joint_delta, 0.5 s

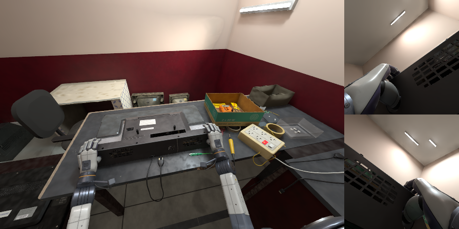R joints -9 3 14 105 -39 17 47, 563 -304 73, 95 0 -32, 32 0 95, 46, tips 15 17 124, 21 78 125, 4 78 125, -13 78 121, -27 80 109. L joints -10 6 8 106 -16 13 25, 565 284 77, 95 0 -32, -32 -1 -95, 46, tips 15 -16 124, 21 -77 126, 4 -77 125, -12 -77 121, -27 -80 110. Torso joints 619. Base. Camera 134 -17 582, 76 -15 -63, -19 -98 0

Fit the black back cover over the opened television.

R432498511566512502505501t500500501i500500500m500501500r500500500l499500500 L429499511571507499503501t500500500i500500500m500499499r500500500l500500500 B500500500
